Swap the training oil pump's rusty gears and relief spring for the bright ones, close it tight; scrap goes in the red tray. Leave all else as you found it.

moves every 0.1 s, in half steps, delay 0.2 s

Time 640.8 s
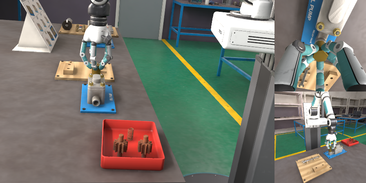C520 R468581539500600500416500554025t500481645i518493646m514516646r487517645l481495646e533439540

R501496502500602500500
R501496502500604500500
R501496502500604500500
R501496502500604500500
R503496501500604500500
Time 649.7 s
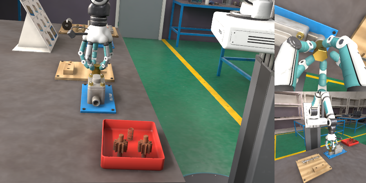C520 R468580539500600500543500590043t500470646i528485646m523520646r490526645l474496645e533439540

Ri501501500r498499501l502500502
Rt500501500
R501490502
R503472501
R503448503
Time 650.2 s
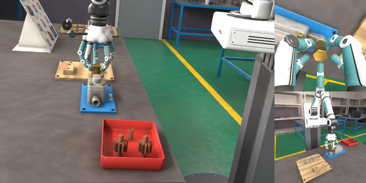C520 R468580539500600500543500590052t500466646i532489646m521527646r480528646l467489647e533439540

R503428503i500501500
R501428502
R501458502
hold
hold
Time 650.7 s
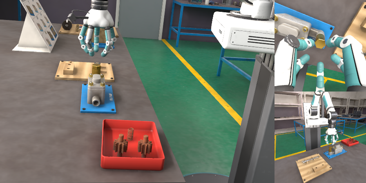C520 R468566539499600500543500590052t500466646i532490646m521527646r480528646l467489647e541432540

hold
R509472501500486500500t500497500i503499500m501503500r498502500l497499500
R520444501500470500500t500493500i506498500m503506500r496505500l494498500
R546432503500458500500t500490500i509497500m505508500r494508500l491497500
R573434505500450500500t500489500i511496500m507510500r493510500l489496500
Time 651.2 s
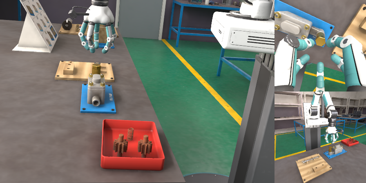C520 R469562539500600500536500593054t500465646i533489646m521528646r479528646l467489647e543430540

R586444504500448500500t500489500i512496500m507510500r493510500l488496500
R586458504499452498500t500489500i512496500m507510500r493510500l488496500
R571472503499462498500t500488500i512496500m507510500r493510500l488496500
R549482504499474498500t500488500i512496500m507510500r493510500l488496500
R525490503499486498500t500490500i509497500m506508500r494508500l491497500
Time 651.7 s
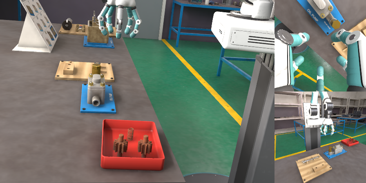C520 R489547539499600500492500600086t500448647i549484646m530541646r470541647l451484647e563417540

R510496503i506498500
hold
hold
R501498502l499500500
hold
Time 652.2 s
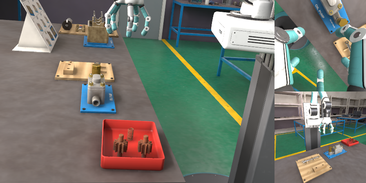C520 R493546539500600500483500599109t500437647i559481646m536550646r463550647l441481647e569415541

hold
hold
hold
hold
hold
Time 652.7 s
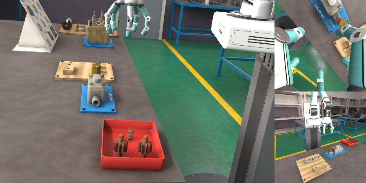C520 R493545539500600500483500599109t500437647i560481646m537550646r463551647l440481647e569415541

hold
hold
hold
hold
hold
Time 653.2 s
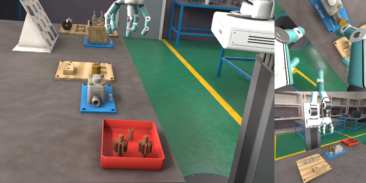C520 R493545539500600500483500599109t500437647i560481646m537550646r463551647l440481647e569415541

done
